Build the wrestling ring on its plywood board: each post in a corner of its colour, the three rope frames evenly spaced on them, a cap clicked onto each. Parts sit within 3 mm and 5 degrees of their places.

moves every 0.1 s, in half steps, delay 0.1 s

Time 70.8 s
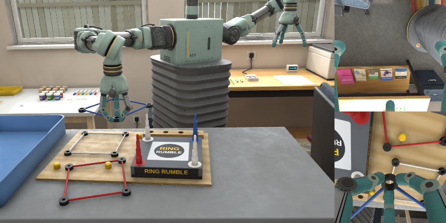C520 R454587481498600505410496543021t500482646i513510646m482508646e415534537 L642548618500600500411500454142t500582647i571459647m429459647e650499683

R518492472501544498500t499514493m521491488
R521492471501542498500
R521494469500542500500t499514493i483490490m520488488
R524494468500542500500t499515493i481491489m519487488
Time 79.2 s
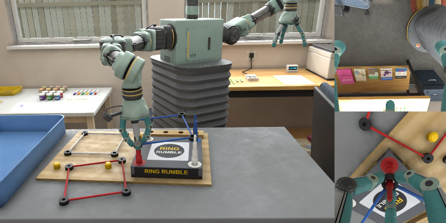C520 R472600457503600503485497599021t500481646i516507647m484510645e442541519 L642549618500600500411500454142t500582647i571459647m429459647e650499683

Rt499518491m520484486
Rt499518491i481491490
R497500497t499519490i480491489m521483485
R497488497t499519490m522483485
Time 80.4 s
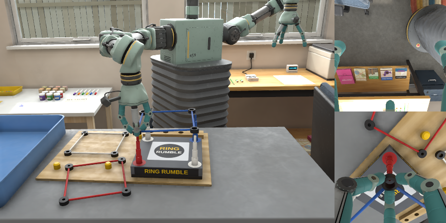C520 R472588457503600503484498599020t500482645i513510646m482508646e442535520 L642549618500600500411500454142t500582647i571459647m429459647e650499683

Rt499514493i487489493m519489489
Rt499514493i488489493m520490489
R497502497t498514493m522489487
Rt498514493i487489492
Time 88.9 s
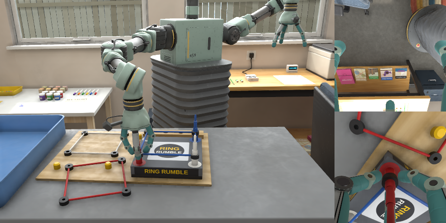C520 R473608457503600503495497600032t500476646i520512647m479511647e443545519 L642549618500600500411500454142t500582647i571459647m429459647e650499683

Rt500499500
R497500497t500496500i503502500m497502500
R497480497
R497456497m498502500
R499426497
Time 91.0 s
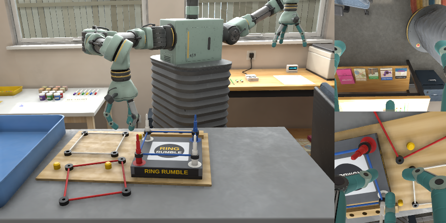C520 R462590471501600502429499570044t500470646i526515647m474515647e424535530 L642549618500600500411500454142t500582647i571459647m429459647e650499683

R476518526498458499500
R476518526499458497500
R476516526499458497500
R475518527500458500500
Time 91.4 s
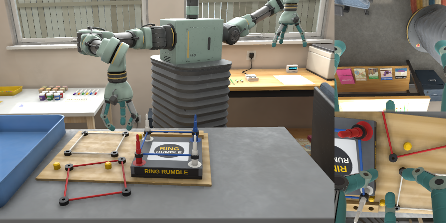C520 R457593476500600501412500548044t500470646i526515647m474515647e418536535 L642549618500600500411500454142t500582647i571459647m429459647e650499683

R476518526500458500500
R476518526500456500500
R476516526501456498500
R477516524500458500500
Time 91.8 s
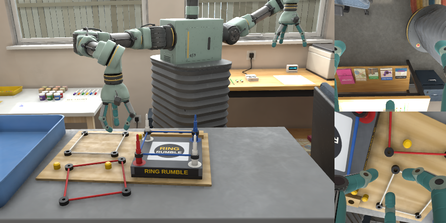C520 R453595481500600501403500523044t500470646i526515647m474515647e413537539 L642549618500600500411500454142t500582647i571459647m429459647e650499683

R481516519498458499500
R485516514498458499500
R487522512501458498500
R486546516501472498500
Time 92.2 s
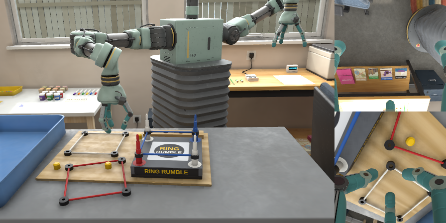C520 R450598485500600500400500496044t500470646i526515647m474515647e409537543 L642548618500600500411500454142t500582647i571459647m429459647e650499683

R483570519
R485574514
R492560506
R498536499
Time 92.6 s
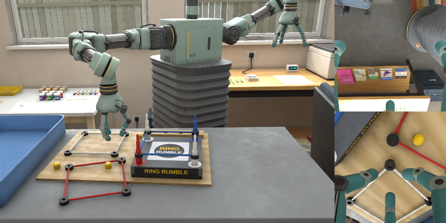C520 R447609489500600500401500484044t500470646i526515647m474515647e407540546 L642548618500600500411500454142t500582647i571459647m429459647e650499683

hold
hold
R498504499
hold
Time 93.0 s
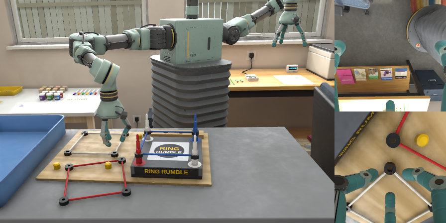C520 R448611489500600500401500484044t500470646i526515647m474515647e407541545 L643549618500600500411500454142t500582647i571459647m429459647e650499683

hold
hold
R498506499
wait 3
R498522499
R498540499
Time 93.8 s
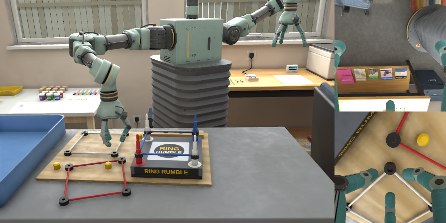C520 R447612489500600500401500484044t500470646i526515647m474515647e407541545 L642549618500600500411500454142t500582647i571459647m429459647e650499683

R498556499502502501500
R499558497
R499552497
R500542500
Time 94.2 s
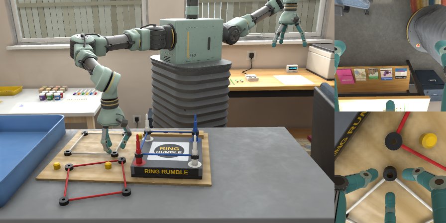C520 R447619489500600500401500485044t500470646i526515647m474515647e408542544 L642549618500600500411500454142t500582647i571459647m429459647e650499683

R498526499
hold
hold
Rt500503500i496498500m504498500
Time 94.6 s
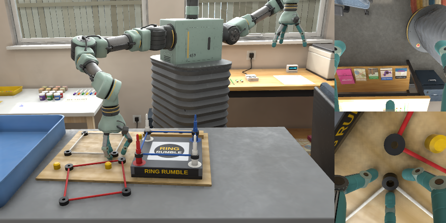C520 R448624489500600500401500485044t500470646i526515647m474515647e409544543 L642548618500600500411500454142t500582647i571459647m429459647e650499683

Rt500504500
Rt500504500i495497500m504497500
Rt500504500i495497500m505497500
Rt500504500i495497500
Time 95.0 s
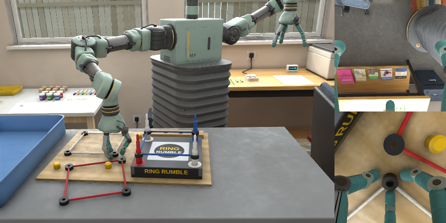C520 R447624489500600500401500485035t500474646i522513647m478512647e409544543 L642549618500600500411500454142t500582647i571459647m429459647e650499683

Rt500504501i495497500m505498500
Rt500504501i495497500m505498500
Rt500505500i495497500m505497500
Rt500506500i494497500m505497500
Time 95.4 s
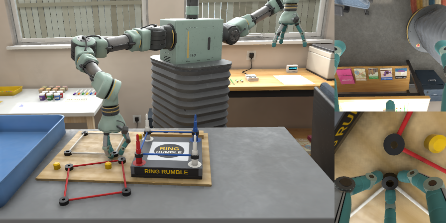C520 R447624489500600500401500485026t500479647i519511647m483510647e409544543 L642549618500600500411500454142t500582647i571459647m429459647e650499683

Rt500502499i494496499m501499499
Rt500505498i493496497m506496497
Rt500512494i483490490m516490491
Rt500520490i475485483m525485484
Rt500520490i476486484
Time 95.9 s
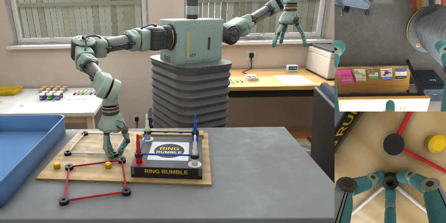C520 R447624489500600500401500485022t500481647i516509647m484509647e409544543 L642549618500600500411500454142t500582647i571459647m429459647e650499683

Rt500516492i481489488m519489488
Ri481489489
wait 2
R498482499
R498456499
R499424497502500501500
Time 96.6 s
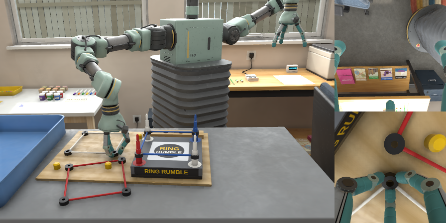C520 R447621489500600500401500485020t500481646i516509647m485509647e408543544 L642549618500600500411500454142t500582647i571459647m429459647e650499683

R499402497503500503500
R501386496505500504500
R503382491t500517491i479488486m522487486
R513394481506504502500t500519490i476486485m524486484
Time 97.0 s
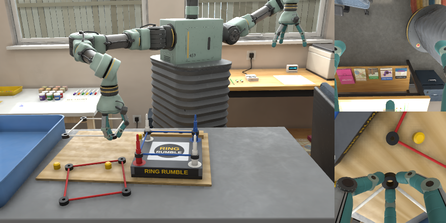C520 R448604489498600501401498485020t500481646i516509647m485509647e407540545 L642548618500600500411500454142t500582647i571459647m429459647e650499683

R521414471506512502500t500521489i474485483m526484482e539460461
R523444470506524502500
R518468474502536501500
R514484477502542501500
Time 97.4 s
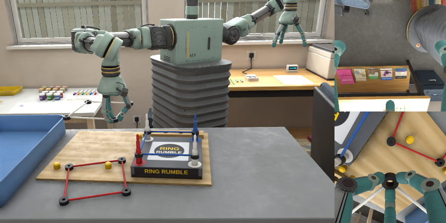C520 R451589484497600504400498495020t500482646i515509646m485509646e411535541 L643549618500600500411500454142t500582647i571459647m429459647e650499683

R514488479500544500500
R516490478500544500500
R518494474500544500500
R520496473502542501500
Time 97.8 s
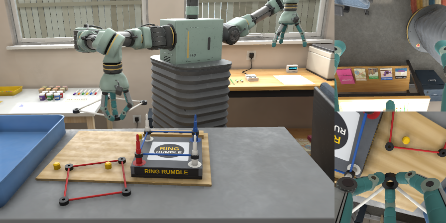C520 R454586481498600504403498522020t500482646i515509646m485508646e415534537 L642548618500600500411500454142t500582647i571459647m429459647e650499683

R521496471502542501500
R521496469500544500500
R522498467500544500500
R522500467501544498500i475484483m527485481
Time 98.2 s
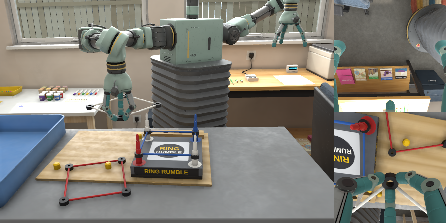C520 R458585476499600505412497548020t500482646i515509646m485508646e420533533 L643549618500600500411500454142t500582647i571459647m429459647e650499683

R522502467501542498500
R522500467500542500500
R522500467500542500500
R524500468500544500500t500518490i477486485m524486484
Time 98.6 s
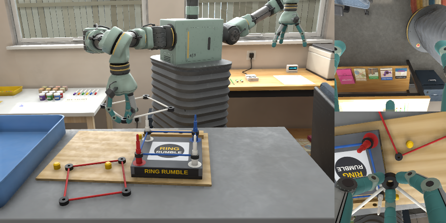C520 R463584470501600505429497570020t500482646i516509646m485509646e426533528 L642549618500600500411500454142t500582647i571459647m429459647e650499683

R522500467500544500500t500515493i482489489m519488488
R524500468500544500500
R522500467500544500500
R522500467500544500500
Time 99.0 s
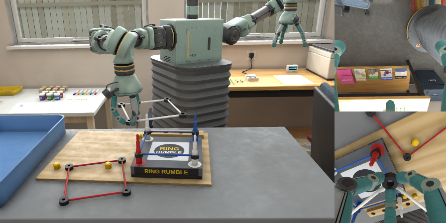C520 R467584464502600505451497587020t500482646i516509647m485509647e433533524 L642549618500600500411500454142t500582647i571459647m429459647e650499683

R521500469498542499500
R517502476500540500500
R510506482501536498500
R508516484501524498500
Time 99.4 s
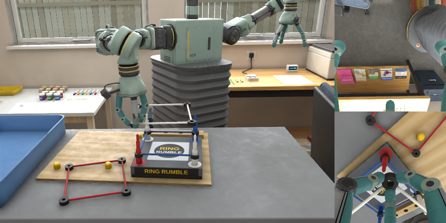C520 R471584460503600504476497597020t500482646i516509647m485509647e439534521 L643549618500600500411500454142t500582647i571459647m429459647e650499683

R509526482
R507524486
hold
hold
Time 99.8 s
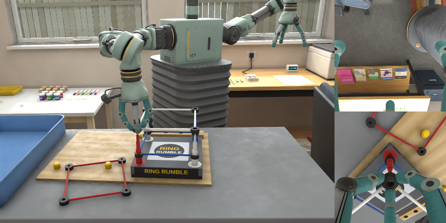C520 R473587457504600503484497599020t500482646i516509647m485509647e442536519 L642549618500600500411500454142t500582647i571459647m429459647e650499683

hold
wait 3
R498500495
hold
hold
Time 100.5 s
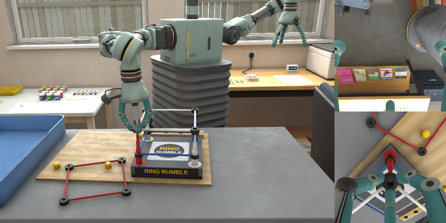C520 R473587457504600503483497599020t500482646i516509647m485509647e442536520 L642549618500600500411500454142t500582647i571459647m429459647e650499683

hold
R496510499
R496518499503502499500
R496526499
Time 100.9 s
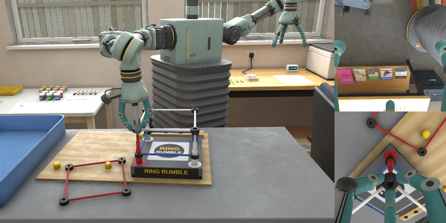C520 R473588458504600504484497599020t500482646i516509647m485509647e442536520 L642549618500600500411500454142t500582647i571459647m429459647e650499683

R499528497
R501530498500500500500
R499528497
R499518497497500501500
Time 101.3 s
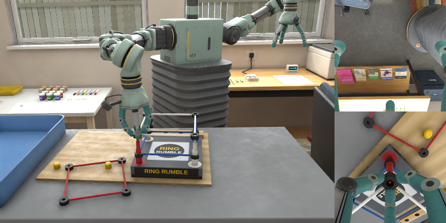C520 R473592458504600504484497599020t500481646i516509647m485509647e442538519 L642549618500600500411500454142t500582647i571459647m429459647e650499683

hold
R499504497
hold
hold
R498508495
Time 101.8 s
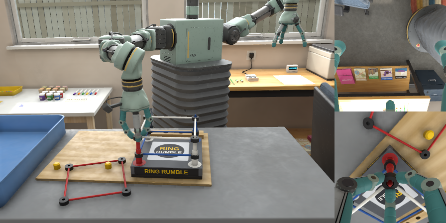C520 R473594458503600503484498599020t500481646i516509647m485509647e442539520 L642548618500600500411500454142t500582647i571459647m429459647e650499683

R498512495
R497516497
R499516497
hold
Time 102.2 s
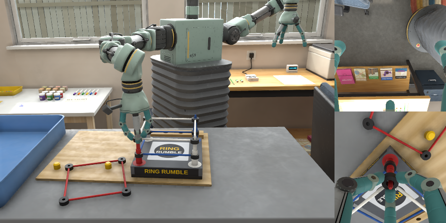C520 R473596457503600503484498599020t500482646i516509647m485509646e442540520 L642549618500600500411500454142t500582647i571459647m429459647e650499683

hold
hold
R497496497
R497490497
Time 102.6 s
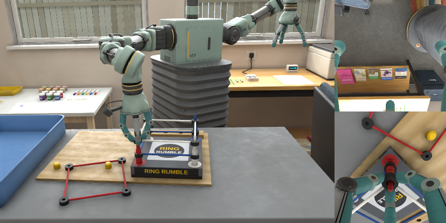C520 R473596457503600503484498599020t500481646i516509647m485509647e442541520 L642549618500600500411500454142t500582647i571459647m429459647e650499683

R497486497
R497488497
R497492497
Rt499515493i482490490m520488488
